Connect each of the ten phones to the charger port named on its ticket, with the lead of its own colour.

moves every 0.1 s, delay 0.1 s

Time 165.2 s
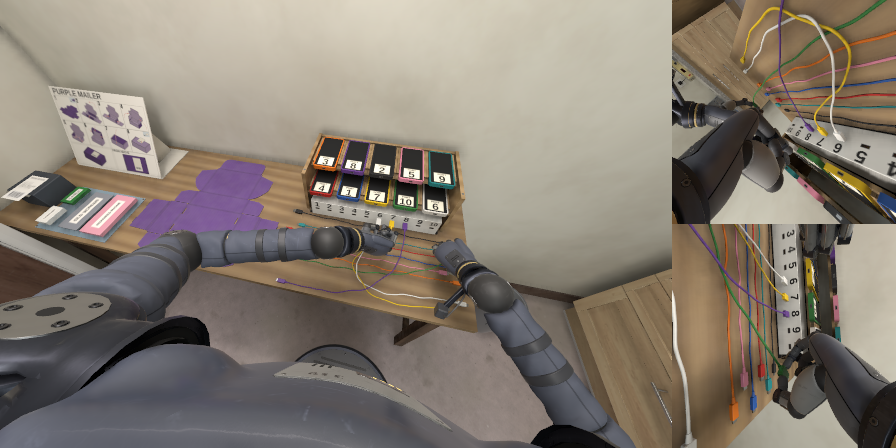C555 R585646322546582535445494584005t518533606i518560608m506545565r490543557l478541552e611613213 L538631340548520585432447551000t521456580i518452625m506456575r490460566l478461560e422602303 E514555

R498499507499481501500t500505498i501494497l500501499
R498500507499481501500t500506497
R499500507499482501500t500507497i501493496m500500499r500501499 L501500500
R499500507499482501500i501492496 L507504497
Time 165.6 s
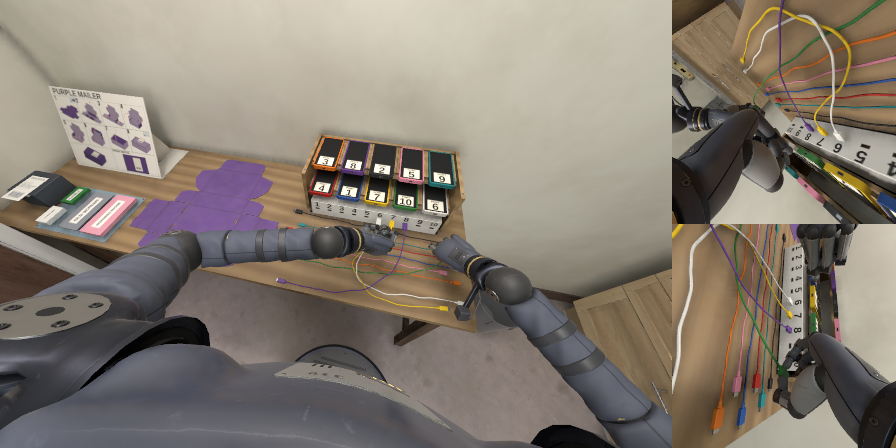C555 R584646325536582544427495568004t518533606i518560608m506545564r490542557l478542551e623603218 L538631340548520586432447551000t521456580i518452625m506456575r490460566l478461560e422603303 E514555

R498500507499481501500 L515508493
R498501507499481501500 L525514488
R498502508499482501500 L534519485500501500500
R498504510499482500500 L539522482
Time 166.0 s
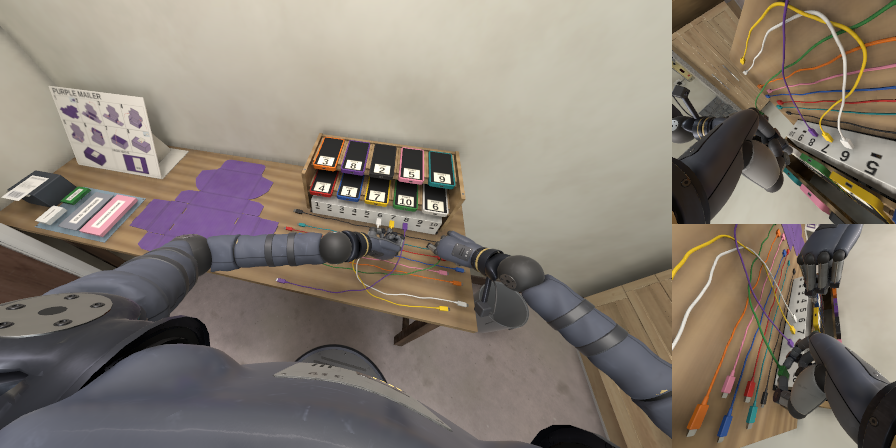C555 R583646328520583552410495543004t517533606i518560608m506545563r490543556l478542551e631592226 L544634337548520586432447550000t521456580i518452625m506456575r490460566l478461560e428606302 E514555

R496506513499483500500t500506497i501493497 L540522483
R495512519500488501500t500505497i501494497 L537522488
R495517524500494501500t500502499i501496498 L533520494
R498515524m500500501r500499500 L527518501
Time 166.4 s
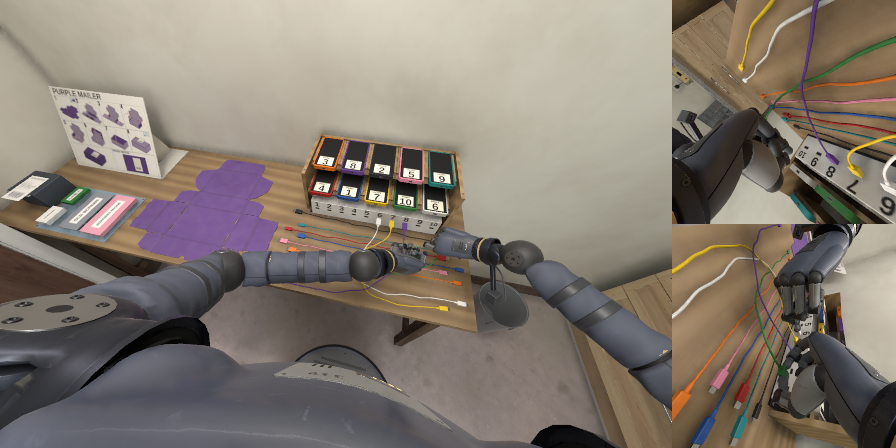C555 R581649335508584554403495522004t517533606i518560608m506545563r490543556l478542551e630591235 L561644331548520585432447551000t521456580i518452625m506456575r490460566l478461560e444614297 E514555

R502509522r500499501l501499501 L522516505
R504506519m500500502 L518514506
R503504516 L514510505
R502502509 L508505503
